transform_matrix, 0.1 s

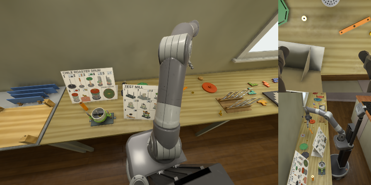R 564 -354 338, 0 0 -100, -23 -97 0, 142, tips 0 -84 177, 30 124 157, 0 81 179, -30 124 157. Base. Head -16 52. Camera 13 136 826, 60 -17 -78, -28 -96 0
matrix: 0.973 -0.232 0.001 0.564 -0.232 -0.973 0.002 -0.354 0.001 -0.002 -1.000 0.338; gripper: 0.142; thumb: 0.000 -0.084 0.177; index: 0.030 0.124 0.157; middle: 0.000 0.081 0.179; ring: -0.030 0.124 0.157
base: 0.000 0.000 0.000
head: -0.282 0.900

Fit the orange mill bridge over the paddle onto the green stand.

matrix: 0.925 -0.379 0.001 0.559 -0.379 -0.925 0.001 -0.381 0.000 -0.001 -1.000 0.298; gripper: 0.127; thumb: 0.000 -0.076 0.176; middle: 0.000 0.072 0.178
head: -0.280 0.899
